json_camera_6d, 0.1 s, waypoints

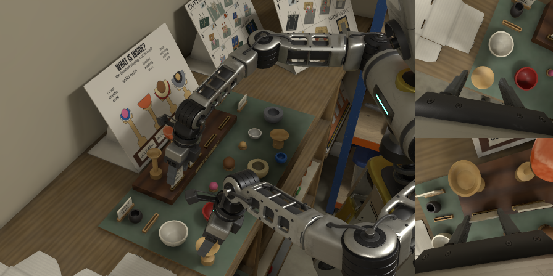R -82 97 1298, -19 75 64, 46 -50 73, 59. L 2 233 1102, -33 65 69, 30 -62 73, 70. Base. Camera 992, 0 -76 -65
{"right": {"position": [-0.082, 0.097, 1.298], "rotation": [-0.866, -0.436, 0.245, 0.461, -0.505, 0.730], "gripper": 0.059}, "left": {"position": [0.002, 0.233, 1.102], "rotation": [-0.894, -0.448, -0.006, 0.305, -0.617, 0.725], "gripper": 0.070}, "base": [0.000, 0.000, 0.000]}

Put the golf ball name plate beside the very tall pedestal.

{"right": {"position": [-0.081, 0.098, 1.300], "rotation": [-0.866, -0.435, 0.245, 0.461, -0.507, 0.728], "gripper": 0.053}, "left": {"position": [0.001, 0.233, 1.102], "rotation": [-0.894, -0.448, -0.009, 0.302, -0.617, 0.726], "gripper": 0.070}, "base": [0.000, 0.000, 0.000]}
